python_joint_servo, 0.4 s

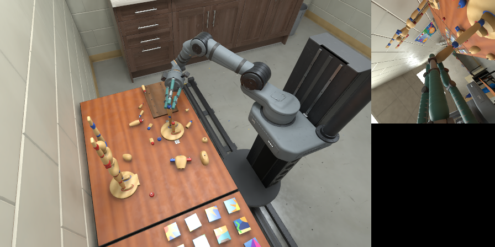R joints 71 -14 72 79 18 130 -110, 486 -247 179, 47 88 -1, -1 0 -100, 25. Torso joints 692. Base. Camera 668 411 920, -23 -56 -79, -93 37 0
arm.servo_j([1.235, -0.242, 1.251, 1.375, 0.307, 2.266, -1.918])
arm.gripper.move(0.025)
torso.move(0.692)
base.move(0.000, 0.000, 0.000)

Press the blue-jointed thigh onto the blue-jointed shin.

arm.servo_j([1.229, -0.235, 1.273, 1.355, 0.310, 2.255, -1.913])
arm.gripper.move(0.000)
